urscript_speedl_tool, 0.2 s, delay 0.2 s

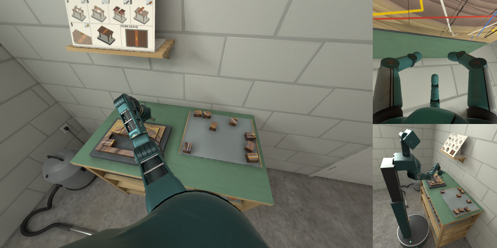R -266 562 565, -21 75 63, -86 -45 24, 63, tips 0 -40 153, 34 20 152, -34 20 153. Base. Camera 682, 0 76 66, 100 0 0

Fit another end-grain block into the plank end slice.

speedl(in_tool([-0.239, -0.082, 0.035, 0.19, -0.82, 1.55]), a=5)
rq_move(147)
set_thumb([0.000, 0.000, 0.000])
set_index([0.000, 0.000, 0.000])
set_middle([0.000, 0.000, 0.000])
set_base([0.000, 0.000, 0.00])
